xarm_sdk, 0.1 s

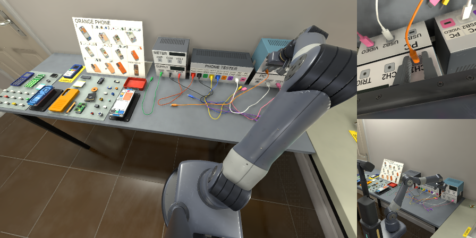R 649 -245 950, 49 0 -87, 1 100 0, 23. Base. Camera 10 162 1355, 53 7 -84, 13 -99 0
arm.set_servo_cartesian([648.9, -245.0, 950.4, 179.9, 29.4, 179.5])
arm.set_gripper_position(181)
base.move(0.0, 0.0, 0.0)

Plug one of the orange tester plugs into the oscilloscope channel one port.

arm.set_servo_cartesian([641.9, -245.7, 955.5, 180.0, 29.5, 179.5])
base.move(-0.1, 0.0, 0.0)
